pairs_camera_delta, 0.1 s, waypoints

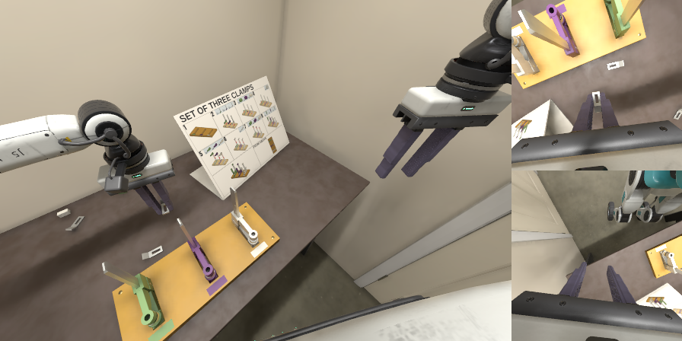R 301 -1 378, 0 69 72, -100 5 -6, 50. L -250 99 482, 0 69 73, -90 32 -30, 17. Base. Camera 1338, 0 -70 -72

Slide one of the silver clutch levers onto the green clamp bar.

R: position x=+0 y=+0 z=-1 rotation rx=+0.1 ry=+0.0 rz=+0.0 | L: position x=+1 y=-6 z=-64 rotation rx=-0.7 ry=-2.2 rz=-2.3 grip=-17 | base forward=+0 left=+0 turn_left=+0.0
